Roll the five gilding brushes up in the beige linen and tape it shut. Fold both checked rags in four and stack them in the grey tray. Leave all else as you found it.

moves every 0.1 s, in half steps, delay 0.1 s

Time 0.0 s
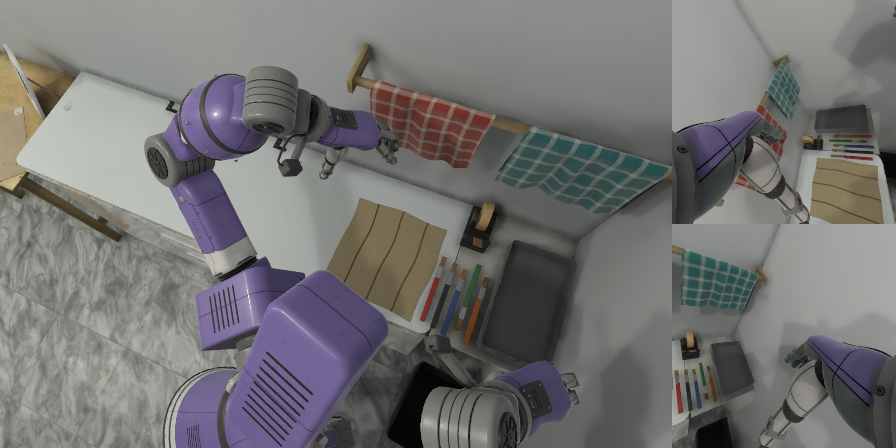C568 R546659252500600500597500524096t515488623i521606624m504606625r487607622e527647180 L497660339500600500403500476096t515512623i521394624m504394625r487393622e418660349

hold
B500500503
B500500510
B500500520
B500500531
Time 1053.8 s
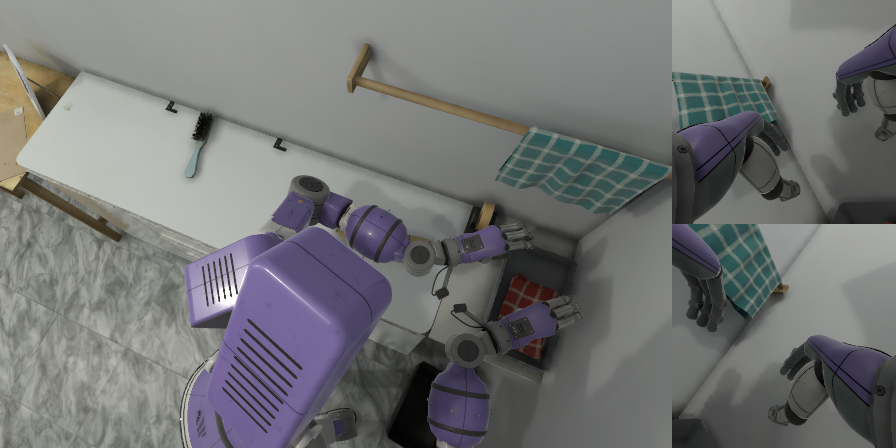C568 R597735292577555532552416516048t515515624i521578625m504578625r487579622e529733199 L580735324582555516448583483048t515485625i521422625m504422625r487421621e463728353

R513484526505480483500 L464484512507474484500
R513484526505480483500 L464486512507474484500
R511486527505482483500 L466486512507476484500e489518486
R510488523504484485500 L471490509508480486500
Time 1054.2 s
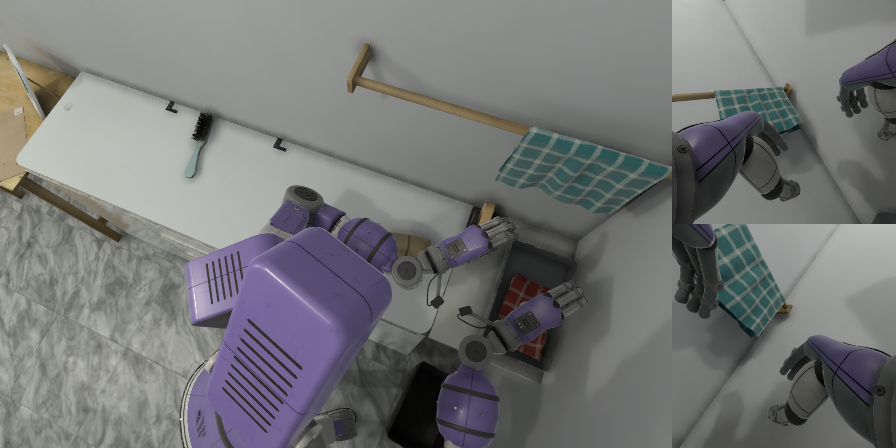C568 R600731299578543546538410520048t515515624i521578625m504578625r487579622e531731200 L572731328583544534462590479048t515485625i521422625m504422625r487421621e459732349

R507492517503488491500 L479494506505486491500
R504496510501494496500 L490496504501492496500
L496498501502498498500
hold
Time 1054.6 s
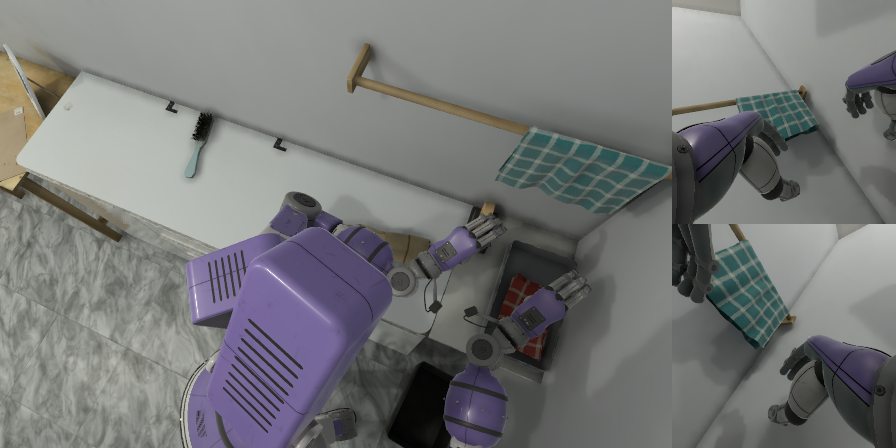C568 R601729302577537552531407521048t515515624i521578625m504578625r487579622e532730201 L568729329582537543469593479048t515485625i521422625m504422625r487421621e458734348

hold
R500500498 L502500500
R501500492 L505500495 B500500503
R505500481500504500500 L510500486500502500500 B500500507
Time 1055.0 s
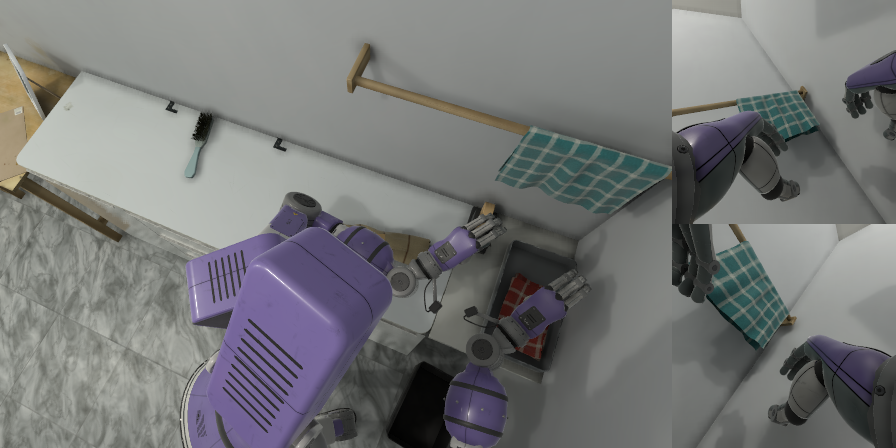C568 R601729302577537552531407521048t515515624i521578625m504578625r487579622e532730201 L568729329582537543469593479048t515485625i521422625m504422625r487421621e458734348

R507500472500506500500e501496482 L512500478500506500500 B501501512
R510500466500506500500 L516500473500508500500 B501501516
R512500463500506500500 L519500470500508500500 B501501518
R512502461500508500500 L517502471500506500500 B501501518
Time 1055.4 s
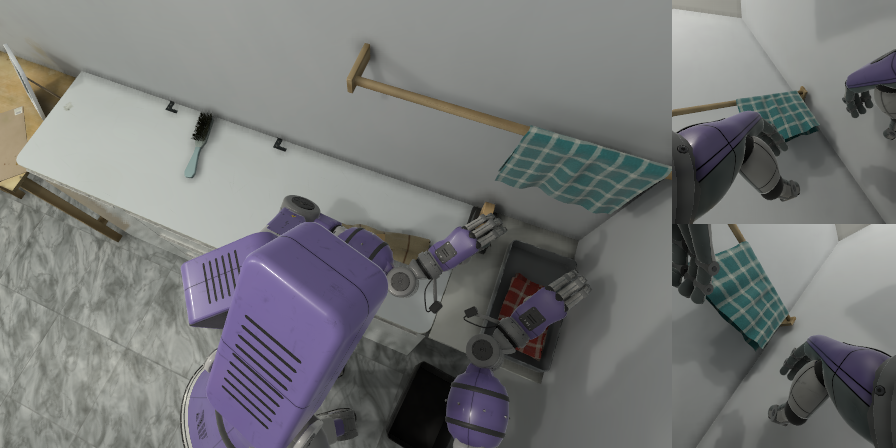C568 R601729302577538552531407521048t515515624i521578625m504578625r487579622e534730200 L568729329582537543469593479048t515485625i521422625m504422625r487421621e457736345

R510500464500508500500 L515500471500506500500 B501501517
R509500470500506500500 L514500475500506500500 B501501515
R507500481 L509500484500504500500 B501501510
R504500489 L505500491 B501500505
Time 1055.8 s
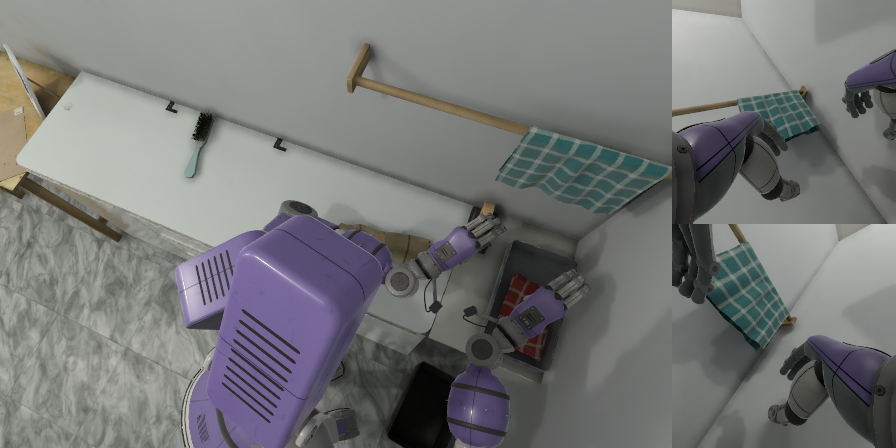C568 R601729303577537552531407521048t515515624i521578625m504578625r487579622e535730200 L568729329582537543469593479048t515485625i521422625m504422625r487421621e456737344

R501500494 L503500495
R501500494500502500500 L503500495500502500500 B500500502
R503500493 L503500493 B500501504
R503500491500502500500 L503500493500502500500 B500501505
